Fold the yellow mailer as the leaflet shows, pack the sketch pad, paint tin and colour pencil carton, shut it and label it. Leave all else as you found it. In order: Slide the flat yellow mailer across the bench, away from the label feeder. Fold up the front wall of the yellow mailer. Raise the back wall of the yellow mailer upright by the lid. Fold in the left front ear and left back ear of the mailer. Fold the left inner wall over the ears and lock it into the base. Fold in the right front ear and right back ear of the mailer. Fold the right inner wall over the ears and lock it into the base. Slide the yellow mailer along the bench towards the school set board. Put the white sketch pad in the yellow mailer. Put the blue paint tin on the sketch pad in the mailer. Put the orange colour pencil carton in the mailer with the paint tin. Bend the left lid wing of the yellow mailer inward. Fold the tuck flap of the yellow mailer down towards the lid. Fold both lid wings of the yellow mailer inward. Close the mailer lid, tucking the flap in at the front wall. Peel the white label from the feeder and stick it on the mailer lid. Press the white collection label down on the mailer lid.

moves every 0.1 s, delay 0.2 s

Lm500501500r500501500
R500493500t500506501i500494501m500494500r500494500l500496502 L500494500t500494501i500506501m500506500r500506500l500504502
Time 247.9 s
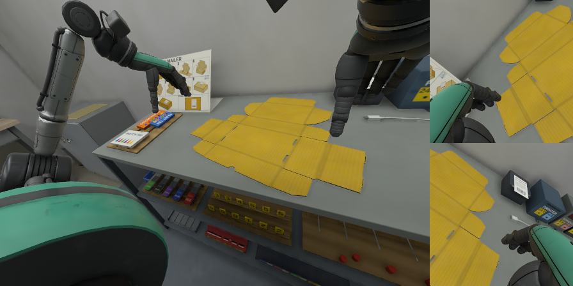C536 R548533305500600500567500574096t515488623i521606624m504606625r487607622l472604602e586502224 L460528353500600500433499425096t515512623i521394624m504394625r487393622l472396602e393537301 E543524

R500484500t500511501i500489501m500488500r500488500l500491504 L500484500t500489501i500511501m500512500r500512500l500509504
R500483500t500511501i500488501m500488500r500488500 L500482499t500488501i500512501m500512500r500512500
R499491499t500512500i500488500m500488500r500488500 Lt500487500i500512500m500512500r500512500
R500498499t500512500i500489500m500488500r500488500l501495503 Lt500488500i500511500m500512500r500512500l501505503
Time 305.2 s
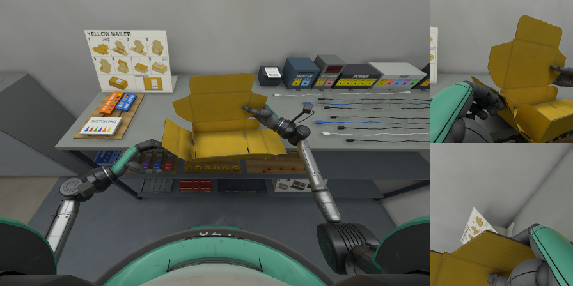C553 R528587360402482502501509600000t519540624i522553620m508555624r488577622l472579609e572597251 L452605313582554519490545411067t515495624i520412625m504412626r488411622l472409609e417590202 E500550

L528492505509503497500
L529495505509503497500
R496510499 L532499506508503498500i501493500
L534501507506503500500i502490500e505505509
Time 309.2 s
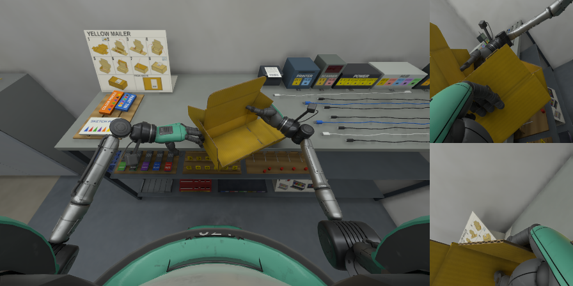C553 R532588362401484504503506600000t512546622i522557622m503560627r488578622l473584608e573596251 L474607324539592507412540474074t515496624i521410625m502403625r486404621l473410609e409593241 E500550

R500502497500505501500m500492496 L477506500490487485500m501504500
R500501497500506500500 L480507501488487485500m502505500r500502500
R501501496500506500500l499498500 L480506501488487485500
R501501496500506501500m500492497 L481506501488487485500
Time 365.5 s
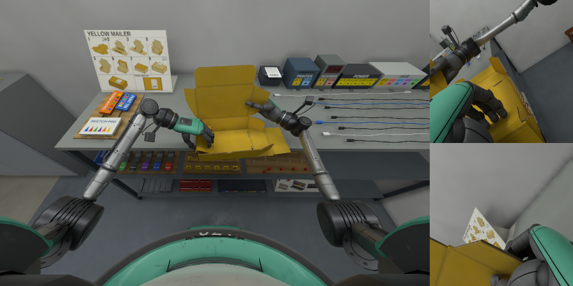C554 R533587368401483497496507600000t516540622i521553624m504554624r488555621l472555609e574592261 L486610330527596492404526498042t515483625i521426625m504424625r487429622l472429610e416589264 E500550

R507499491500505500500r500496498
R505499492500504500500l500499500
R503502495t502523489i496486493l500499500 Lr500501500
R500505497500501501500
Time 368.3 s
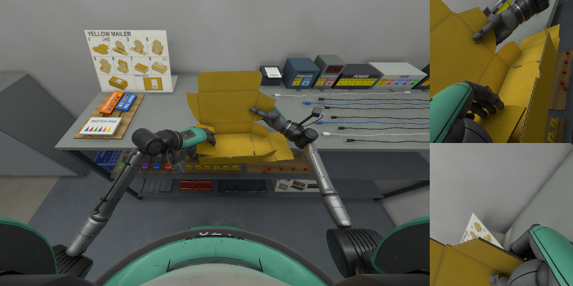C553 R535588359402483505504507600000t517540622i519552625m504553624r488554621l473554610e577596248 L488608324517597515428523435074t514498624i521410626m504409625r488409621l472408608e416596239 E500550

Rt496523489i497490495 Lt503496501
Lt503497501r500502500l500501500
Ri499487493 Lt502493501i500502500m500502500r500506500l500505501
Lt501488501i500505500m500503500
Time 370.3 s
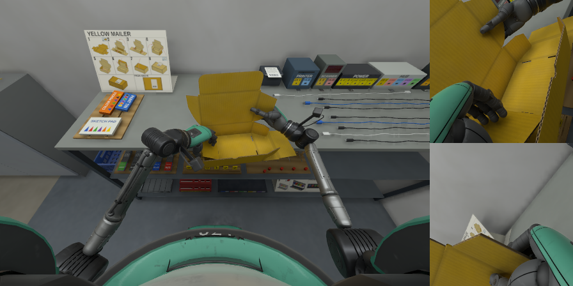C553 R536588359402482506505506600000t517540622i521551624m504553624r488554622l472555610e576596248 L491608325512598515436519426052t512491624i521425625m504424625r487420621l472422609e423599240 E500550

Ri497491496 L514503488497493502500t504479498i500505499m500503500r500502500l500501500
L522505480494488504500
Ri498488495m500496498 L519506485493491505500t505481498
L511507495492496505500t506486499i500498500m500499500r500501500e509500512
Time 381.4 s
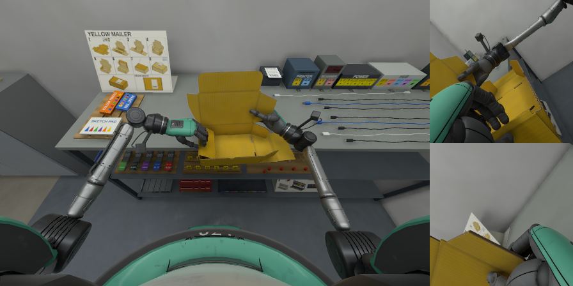C553 R535590358402482506505508600000t521540622i517552624m505553624r487554621l474555609e576596247 L484606329540592503408540494013t516465622i521436624m504437624r487437621l473434610e411591255 E500550

L502509502499500506500t500496500i500501500m500503500r500502500l500502500
L502510501499500506500t500497500i501500500m500502500
Lt500498500i500499500r500501500
Lt500499500i500498501
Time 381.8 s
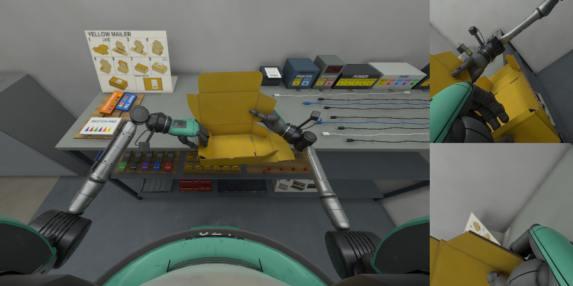C553 R535590358402482506505507600000t521540622i517552624m505553624r487554621l474555609e575596247 L484608329533594503406533494015t515467623i521435624m504438625r487438621l473436610e411590257 E500550

Lt500501500i500497501m501502500
Lr500499500
Lt500501500i500498500m500501500
hold
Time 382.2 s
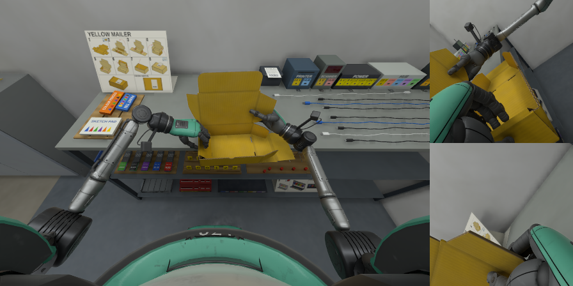C553 R535590358402482506505507600000t521540622i517552624m505553624r487554621l474555609e575596247 L484608329530595503405530494018t515469624i521433625m504438625r487439621l473437610e411590258 E500550

L500505501499500501500t501496499i500501499m500504499
L500506501499500502500t501488497i500505498m500506498r500501500
L500507501499500503500t502480494i500510498m500508498r500502499
L500508501499499503500t502478493i499509498m500509497r501503499
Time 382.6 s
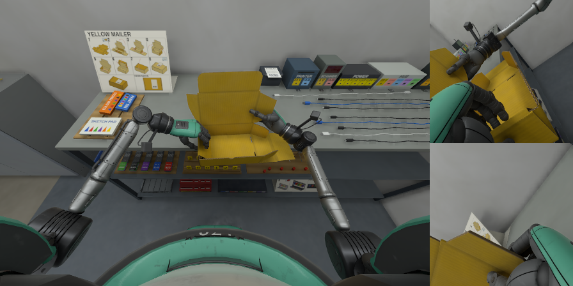C553 R535590358402482506504507600000t521540622i517552624m505553624r487554621l474555609e575596247 L485609329529596503405530494021t515470624i521432625m504438625r487437621l473437610e411590258 E500550

L500509501499499503500t503478492i499507498m501510496
L500510501498499503500l500501500
L500512501498500503500t503481494i500505499m501510497r500503499
L500513501498500504500t502482494
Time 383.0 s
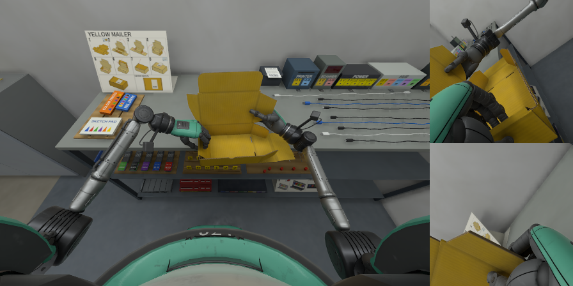C553 R535590358402482506505507600000t521540622i517552624m505553624r487554621l474555609e575596247 L485609329527596503404527493015t515467623i520438624m504438625r488438621l473437610e411590259 E500550

L500515500498499504500t502481494i500504499m500507499r500502500
L500516500498499504500t502482494
L500517500t502483494
Li500503499
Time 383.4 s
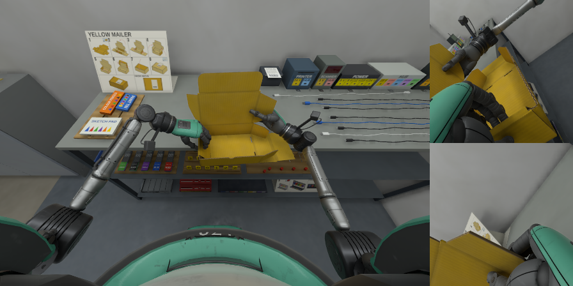C553 R535590358402482506505507600000t521540622i517552624m505553624r487554621l474555609e575597247 L484610329524597503403524493015t515467623i521438624m504437625r488438621l473438610e411589260 E500550

Lt502484495
L500516501t502483494i500504499
Lt502482494i500505499
Lt502481494
L500513501m500509498
L500510501
L501507501
L501505501498499502500t502482494
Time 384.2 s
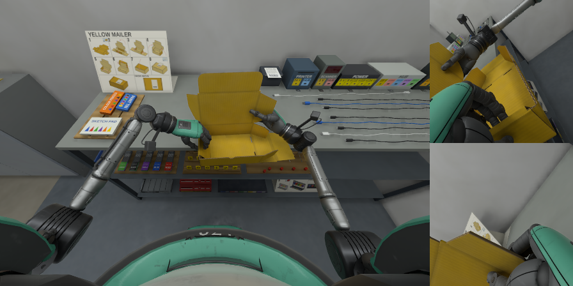C553 R535590358402482506505507600000t521540622i517552624m505553624r487554621l474555609e575597247 L484610329522597504403523493015t515466623i521437624m504436625r488437622l473438610e411589260 E500550

L501505500t502483494i500504499m500508497
L500505500t502484495
Lt502485495i500502500m500507498
Lt502486495
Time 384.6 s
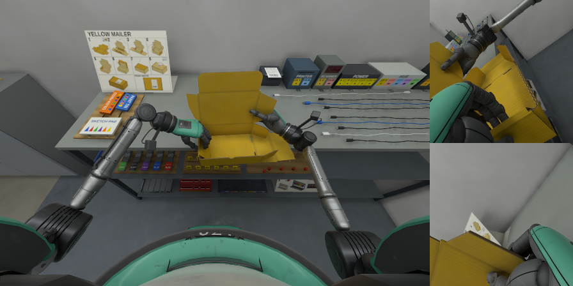C553 R535590358402482506505507600000t521540622i517552624m505553624r487554621l474555609e576596247 L485609329521598503403521493015t515467623i521437624m504437626r488437622l473438610e411589260 E500550

hold
Lt498514500i500494499m501500499r500492500l501491500
Lt496526501i499494499r501489502l500488501
L500505501t495527502i499494499r501487502l501488500
Lt496524500i500494500r500487502l502488499
Lt497521497i501496500m500502500r499487501l500488499
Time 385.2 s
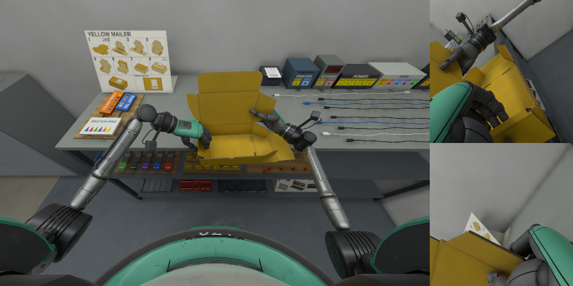C553 R535590358402482506504508600000t521540622i517552624m505553624r487554621l474555609e575596247 L485610328521598502403521492029t513479624i521433623m504436625r488431622l473430610e411589260 E500550

Lt497520496m499503501r499487500l498489498
Lt497518495m499504501r499487499l497489498
Lt498515494i500501500m499505501r499487499l497489497
Lr499487498l497489497
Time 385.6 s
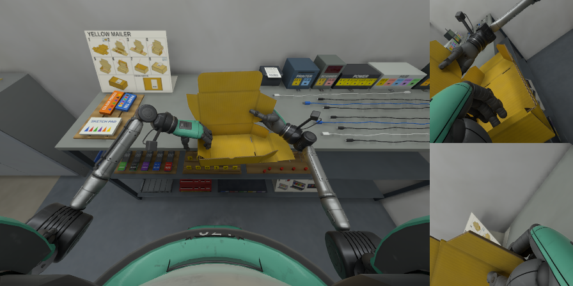C553 R535590358402482506504508600000t521540622i517552624m505553624r487554621l474555609e575596247 L485610329521598502403521492062t508509623i521427623m504436625r488414624l474415609e411589260 E500550

Lm500504499r499487497l497490496
Lm501503497r499487496l498490495
Lm501500498r499487496l498492496
Lm502499498r499487495l498492495
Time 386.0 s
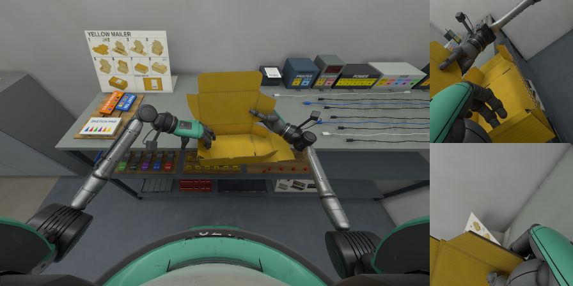C553 R535590358402482506504508600000t521540622i517552624m505553624r487554621l474555609e575596247 L485610328521598502403521492075t506523617i521428623m503437627r486397622l470401605e411589260 E500550

Lm501500498r499488494l498494496
Lr499488493
Lm499503500r499490494l499496497
L499501500500498500500m499506501r500493496l499496497
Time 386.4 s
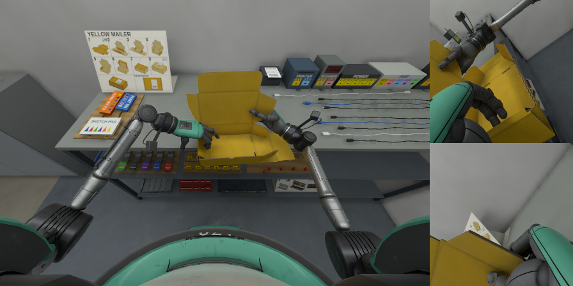C553 R535590358402482506504508600000t521540622i517552624m505553624r487554621l474555609e575596247 L485610329521598502402521492077t506524617i521428623m505435624r485380616l468392600e411589260 E500550

L500500499501491500500m498506501r500495498
L501499498502484501500m499506500r500496498l499497497
L501499497502480501500m499506500r499496498l499497497
L502498497502479501500m501506499l499497497
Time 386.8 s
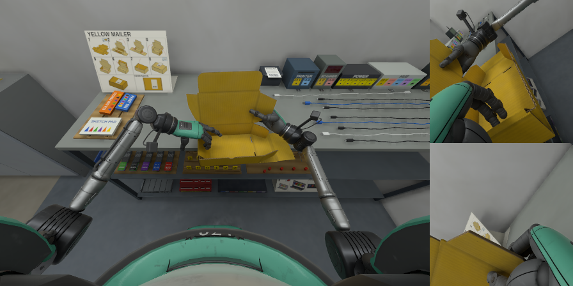C553 R535590358402482506504508600000t521540622i517552624m505553624r487554621l474555609e575596247 L485610328521598504403521488076t506524617i521428623m504436626r485369610l466387596e410590258 E500550

L502498497502479501500m502505497
L503498497503479501500m503502497r500500499
L503499497503478501500m503499498l499497497e511510478
L504498498503478501500m502499498
